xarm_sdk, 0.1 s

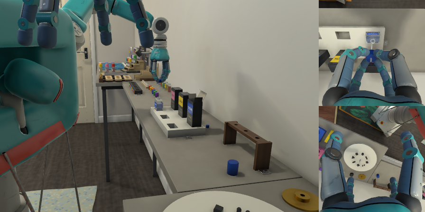R 294 -140 324, 0 0 -100, 0 100 0, 126, tips 0 -73 123, 72 0 123, 0 72 123, -72 0 123. L 267 632 163, 0 -1 -100, -92 40 -1, 16, tips 0 13 123, 15 0 123, 0 -16 124, -14 0 123. Base. Camera 424 -423 321, -14 96 -25, 99 15 1
right.set_servo_cartesian([294.4, -140.5, 324.0, 180.0, -0.1, -180.0])
right.set_gripper_position(850)
right.move_thumb(0.0, -72.6, 123.2)
right.move_index(72.4, 0.0, 123.3)
right.move_middle(0.0, 72.4, 123.3)
right.move_ring(-72.4, 0.0, 123.3)
left.set_servo_cartesian([266.8, 632.4, 163.1, -179.5, -0.6, -113.4])
left.set_gripper_position(109)
left.move_thumb(0.0, 13.2, 122.7)
left.move_index(15.2, 0.0, 122.9)
left.move_middle(0.0, -16.3, 123.7)
left.move_ring(-14.4, 0.0, 122.6)
base.move(0.0, 0.0, 0.0)

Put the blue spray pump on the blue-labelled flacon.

left.set_servo_cartesian([265.9, 633.9, 156.9, -179.5, -0.6, -113.5])
left.set_gripper_position(8)
left.move_thumb(0.0, 1.7, 116.5)
left.move_index(-3.8, -4.0, 111.9)
left.move_middle(1.0, 6.6, 109.7)
left.move_ring(-3.4, -4.0, 116.6)
